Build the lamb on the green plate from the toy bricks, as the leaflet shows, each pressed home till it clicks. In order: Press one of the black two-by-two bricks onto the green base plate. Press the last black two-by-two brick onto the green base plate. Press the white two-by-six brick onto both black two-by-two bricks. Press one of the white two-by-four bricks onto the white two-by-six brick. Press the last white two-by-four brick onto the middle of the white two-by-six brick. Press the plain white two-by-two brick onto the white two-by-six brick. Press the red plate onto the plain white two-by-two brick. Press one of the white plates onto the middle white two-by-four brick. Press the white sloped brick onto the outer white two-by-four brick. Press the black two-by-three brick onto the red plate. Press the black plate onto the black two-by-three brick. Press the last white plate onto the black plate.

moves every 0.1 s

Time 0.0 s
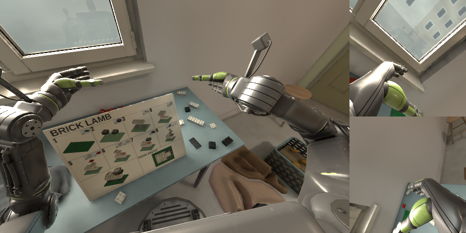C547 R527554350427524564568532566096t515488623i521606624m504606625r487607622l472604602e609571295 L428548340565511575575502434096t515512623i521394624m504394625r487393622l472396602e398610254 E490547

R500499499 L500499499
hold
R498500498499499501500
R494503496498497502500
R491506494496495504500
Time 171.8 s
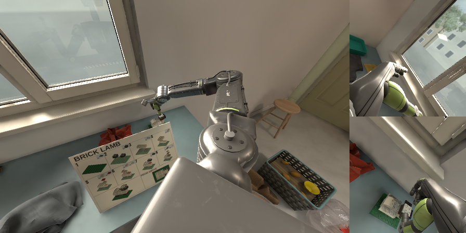C544 R467627391500600501444499583029t515517607i516577608m507544574r490540566l478539560e552556351 L368549247486512598599502514096t515512623i521394624m504394625r487393622l472396602e414610168 E441544

R490483482
R495490489
R498495495
hold
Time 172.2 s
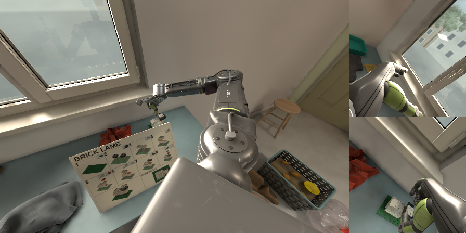C544 R464623386500600500444500583029t516516607i516577608m507544574r490540566l478539560e551555351 L368549247486512598599502514096t515512623i521394624m504394625r487393622l472396602e414610168 E441544

hold
hold
hold
hold
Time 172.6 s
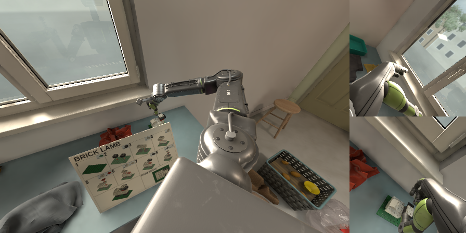C544 R464623386500600500444500583029t516516607i516577608m507544574r490540566l478539560e551555351 L368548247486512598599502514096t515512623i521394624m504394625r487393622l472396602e414610168 E441544

hold
hold
hold
hold
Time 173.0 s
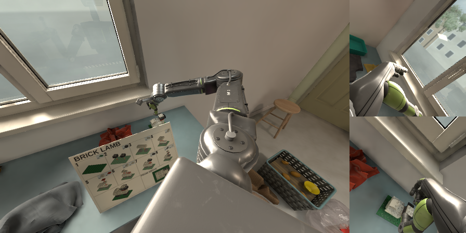C544 R464623386500600500444500583029t516516607i516577608m507544574r490540566l478539560e551555351 L368548247486512598599502514096t515512623i521394624m504394625r487393622l472396602e414610168 E441544

done
